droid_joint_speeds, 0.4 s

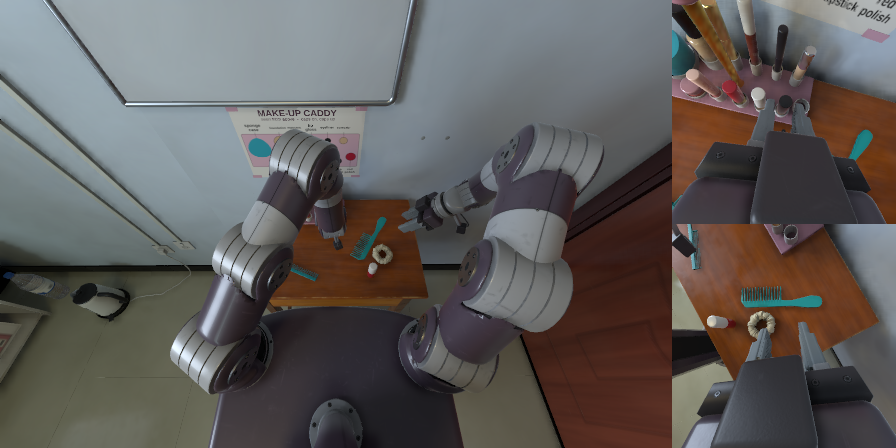R joints 23 22 33 98 -128 -44 43, 433 -219 906, 17 52 -84, 94 -34 -2, 41. L joints -31 53 -2 121 41 -40 -6, 512 23 857, 71 6 -70, 10 -100 1, 27. Torso joints 686. Base. Head 0 57. Camera 13 -2 1548, 54 0 -84, 0 -100 0

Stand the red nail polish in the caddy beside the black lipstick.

[-0.19, 0.05, 0.22, 0.11, -0.23, -0.12, -0.81, 0.49, 0.65, -0.52, -0.05, 0.24, -1.00, 0.63, 0.38, 0.71, 0.000, 0.000, 0.000, 0.000, 0.00, 0.00]
